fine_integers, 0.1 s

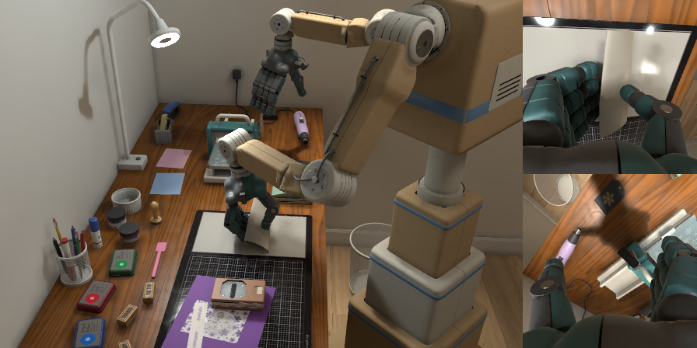R 643 33 231, 0 0 -100, 0 100 0, 156, tips 0 -96 181, 43 93 184, 14 93 184, -14 93 184, -43 93 184. L 336 413 45, -12 -14 -98, -67 -72 18, 35, tips 0 31 180, 43 -30 184, 14 -30 184, -14 -30 184, -43 -30 184. Camera -663 1232 1017, 65 -55 -53, -65 -76 0
64335,3266,23094,-25,-31373,55,15640,0,-9582,18063,4273,9285,18368,1424,9285,18368,-1424,9285,18368,-4273,9285,18368,33615,41325,4474,27629,-10778,-880,3534,0,3124,17997,4273,-2989,18352,1425,-2989,18352,-1424,-2989,18352,-4273,-2989,18352

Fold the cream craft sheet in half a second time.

64365,3279,23098,-25,-31380,50,15640,0,-9581,18064,4273,9284,18368,1424,9284,18368,-1424,9284,18368,-4273,9284,18368,33815,41525,4278,28161,-10986,-605,5011,0,4524,17997,4273,-3589,18352,1424,-3589,18352,-1424,-3589,18352,-4273,-3589,18352
